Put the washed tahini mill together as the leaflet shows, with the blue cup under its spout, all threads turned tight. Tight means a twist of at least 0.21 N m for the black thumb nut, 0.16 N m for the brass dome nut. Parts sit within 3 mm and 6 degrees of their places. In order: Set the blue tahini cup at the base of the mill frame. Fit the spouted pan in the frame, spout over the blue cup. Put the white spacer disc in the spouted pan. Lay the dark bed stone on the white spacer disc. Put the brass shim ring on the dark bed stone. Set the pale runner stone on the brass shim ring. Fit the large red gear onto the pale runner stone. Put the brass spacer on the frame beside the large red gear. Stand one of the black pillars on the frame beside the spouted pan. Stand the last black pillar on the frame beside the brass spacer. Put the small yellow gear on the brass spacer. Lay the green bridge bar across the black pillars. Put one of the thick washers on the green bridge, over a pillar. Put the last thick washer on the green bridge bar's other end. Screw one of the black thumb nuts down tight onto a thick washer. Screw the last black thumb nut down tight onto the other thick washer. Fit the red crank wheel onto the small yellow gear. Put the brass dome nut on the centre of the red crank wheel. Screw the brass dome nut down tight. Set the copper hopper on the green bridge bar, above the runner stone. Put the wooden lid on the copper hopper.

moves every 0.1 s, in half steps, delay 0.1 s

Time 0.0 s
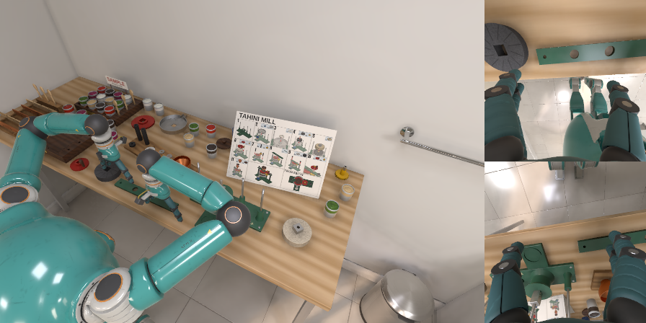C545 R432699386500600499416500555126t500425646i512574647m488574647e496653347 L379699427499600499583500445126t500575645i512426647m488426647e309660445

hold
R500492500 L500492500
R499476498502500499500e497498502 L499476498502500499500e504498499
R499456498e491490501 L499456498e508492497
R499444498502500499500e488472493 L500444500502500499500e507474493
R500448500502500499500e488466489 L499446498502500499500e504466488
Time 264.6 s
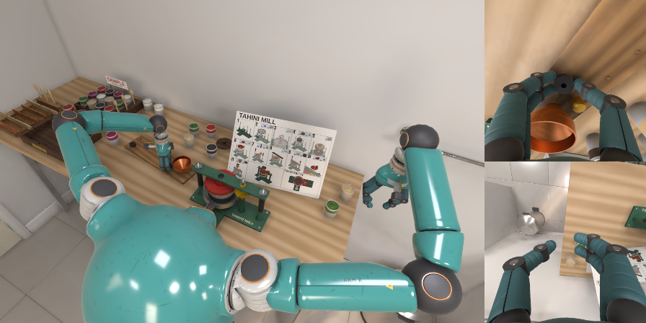C545 R598653363500600500405500530027t500477646i512521646m488522647e587624295 L418724462500600500498500600026t500521646i512479647m488478647e359638424

Lt500494498i500503499m500505499
Lt500489496i500505498m500507498
Lt500488496i500507498m500509498
Lm500509497
Li500508497
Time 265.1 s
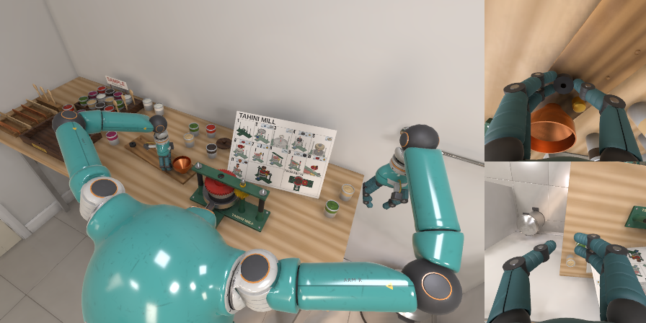C545 R598653363500600500405500530027t500477646i512521646m488522647e587624295 L418724462500600500498500600024t500520645i512480647m488478647e359638424

hold
Li500508498
hold
hold
L500496500
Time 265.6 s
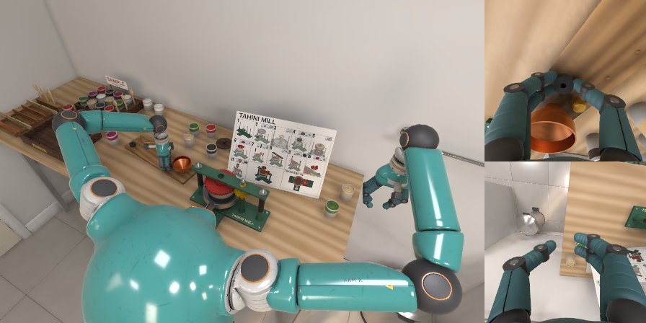C545 R598653363500600500405500530027t500477646i512521646m488522647e587624295 L418724462500600500498500600024t500520645i512480646m488479647e359638424

L500492500
L500484500
L500476500
L502462499
L503448498
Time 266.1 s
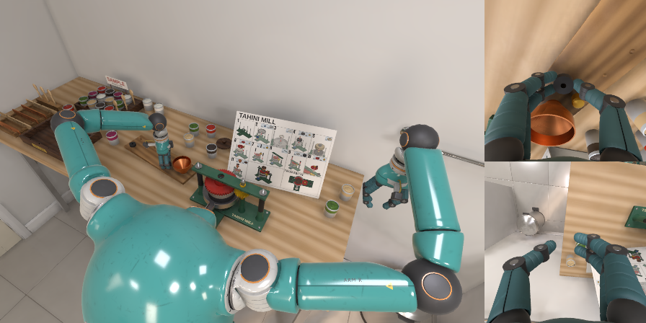C545 R598653363500600500405500530027t500477646i512521646m488522647e587624295 L418720462500600500498500600024t500520645i512480647m488479647e358637424

L509436492e499472491
L519432482500502500500
L539430469
L553436457498504501500
L564434449
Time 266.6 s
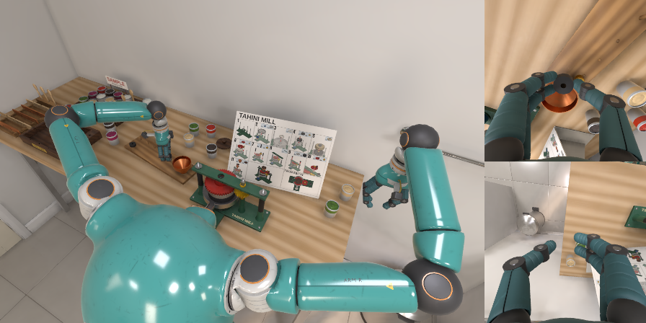C545 R598653363500600500405500530027t500477646i512521646m488522647e586624295 L422704458500600500499500600024t500520645i512480647m488479647e358631422

L570436443500504500500
L574438438500506500500
L574440438497506499500
L575442439497504499500e557468519
L573446440497504499500
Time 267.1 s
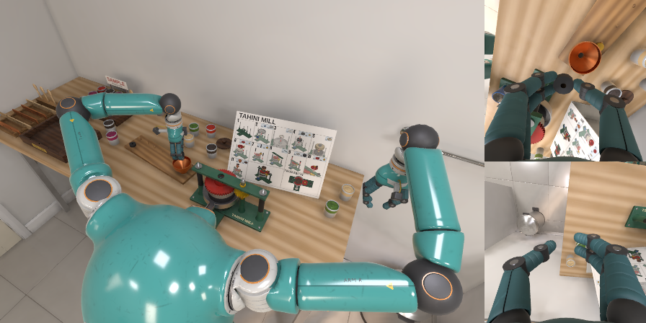C545 R598653363500600500405500530027t500477646i512521646m488522647e586624295 L441686442500600500504500600024t500520645i512480647m488479647e368626427

L568458444500504500500
L560472449500504500500
L545486462
L529496478497502499500
L513500491
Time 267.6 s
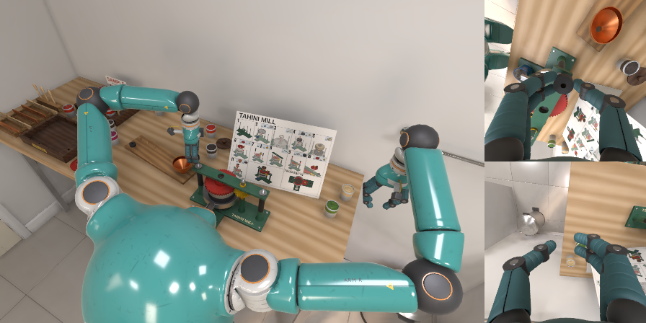C545 R598653363500600500405500530027t500477646i512521646m488522647e586624295 L458676428499600500507500600023t500520645i512480647m488479647e384619431

hold
hold
L500500500
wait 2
L499504498
L499506498
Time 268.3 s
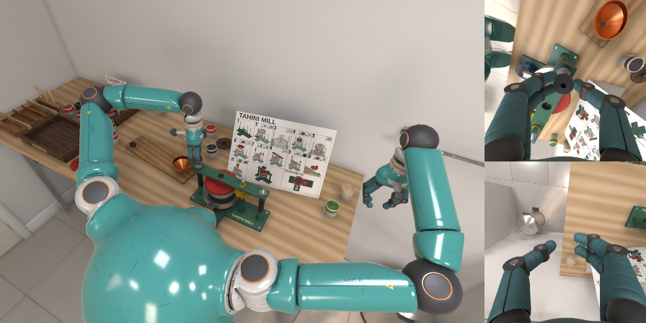C545 R598653363500600500405500530027t500477646i512521646m488522647e586624295 L460676427500600499508501600023t500520645i512480647m488479647e385619431

L499508498
L499508498497500499500
L498508501
L498508501500500500500
L500510500
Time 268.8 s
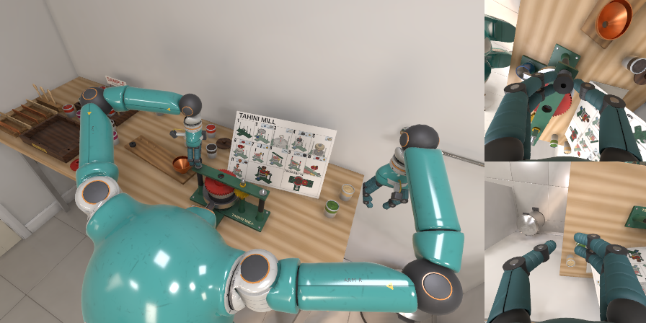C545 R598653363500600500405500530027t500477646i512521646m488522647e586624295 L459679427500600498508502600023t500520645i512480647m488479647e385620432

L500512500
L500514500
L500514500
L500510500
L500506500
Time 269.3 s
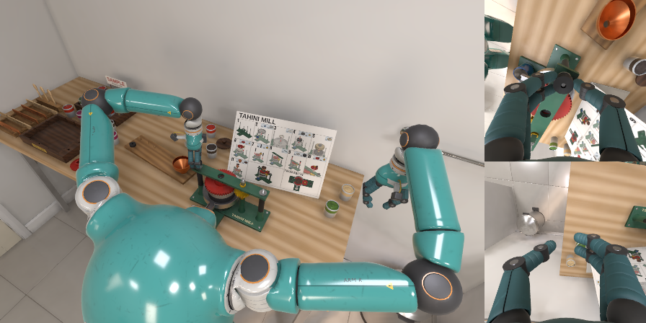C545 R598653363500600500405500530027t500477646i512521646m488522647e586624295 L459682427500600498508502600024t500520645i512480647m488479647e385622432

L500502500
hold
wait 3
L500502500500548500500
L502502499501598502500e506508505
L502502499501616502500
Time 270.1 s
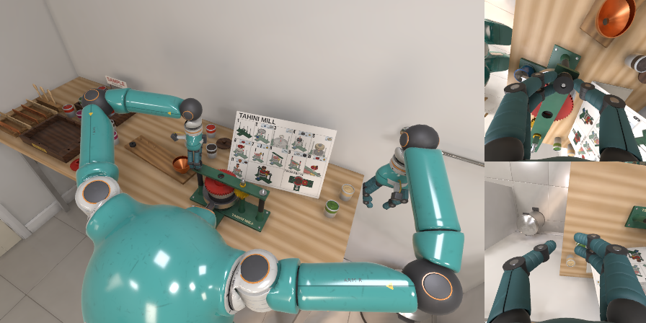C545 R598653363500600500405500530027t500477646i512521646m488522647e586624295 L459682427500600498521502598023t500520645i512480647m488479646e385623433

L502502499501616502500
L499502498501616502500
L499502498501618502500e502510503
L499502498501618502500
L499502498501610502500
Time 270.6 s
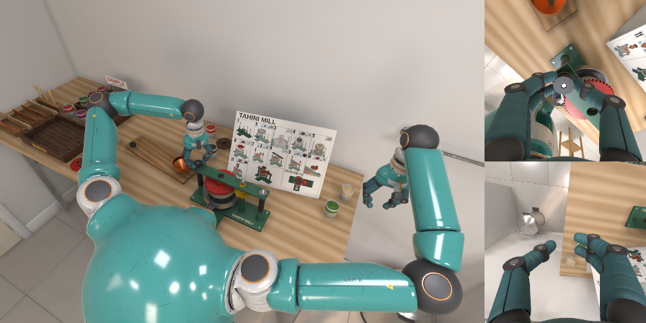C545 R598653363500600500405500530027t500477646i512521646m488522647e587624295 L460682426498600500596502527023t500520645i512480647m488479646e387626434

L497502499500568500500
L497502499500524500500
hold
hold
Lt500495499i500504499m500504499
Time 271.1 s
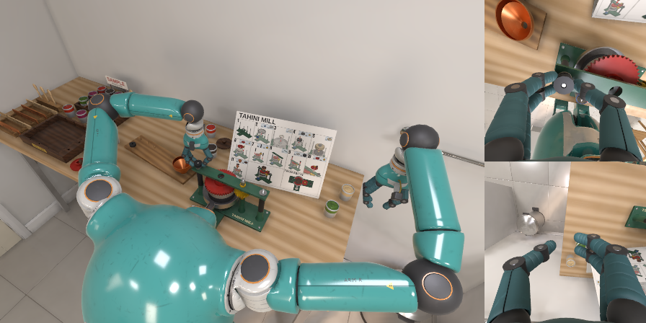C545 R598653363500600500405500530027t500477646i512521646m488522647e586624295 L460682426499600501597502475024t500520646i512481647m488479646e387628435

L498500501t500501500i500501500m500501500
L496498501499500498500t500501500i500498500m500498500
L496496501498500497500t500502500i500497500m500497500
L491496501t500503500i500495500m500495500
L488500501t500505499i500494500m500494500
L482500491500498500500t500504499i500495500m500497500
L476500483t500502499m500498500
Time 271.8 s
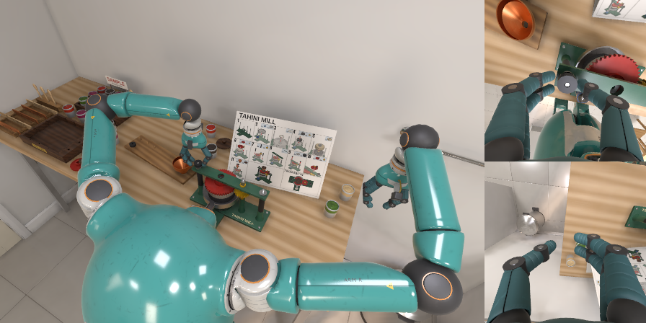C545 R598653363500600500405500530027t500477646i512521646m488522647e586624295 L459682426500600500597500475035t500528646i512476647m488475646e384628434

L472500483500498500500
L468502488500496500500t500497499
L466502499500496500500t500495499
L466500511500496500500t500493498
L473500524t500491498
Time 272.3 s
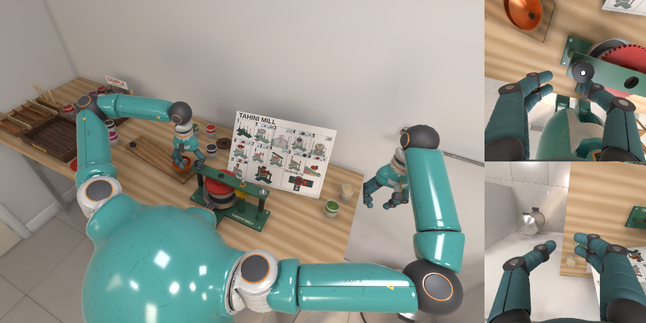C545 R598653363500600500405500530027t500477646i512521646m488522647e586624295 L452682422501600500597499477045t500535646i512473647m488473646e377628432

L482500537501494502500t500490498
L496500544t500493499
L509500538500494500500e504498502
L518500526t500500501e516496506
L526500516500496500500t500502501
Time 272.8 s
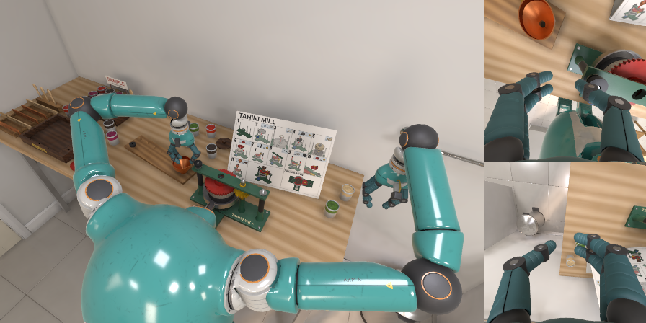C545 R598653363500600500405500530027t500477646i512521646m488522647e586624295 L448682430500600500598500480033t500523644i512473647m488473646e373628430

L529500507502496499500t500505502
L532502497500496500500t500507502
L531502486t500509502
L528500474500498500500t500510502
L517500464500498500500t500509502
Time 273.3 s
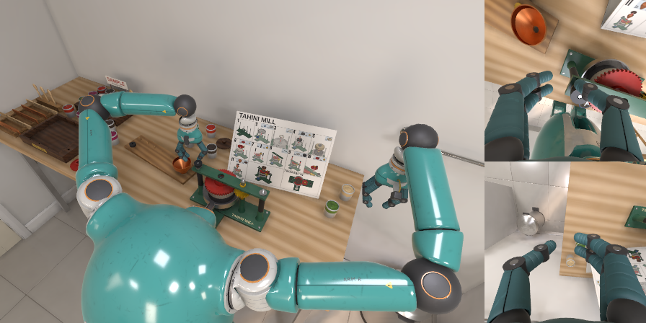C545 R598653363500600500405500530027t500477646i512521646m488522647e586624295 L455682432500600500599500483034t500524644i512473647m488473646e381628433

L505502461500498500500
L492502467500498500500
L484500472500498500500
L478500481500498500500t500498500
L470500489500496500500t500496499
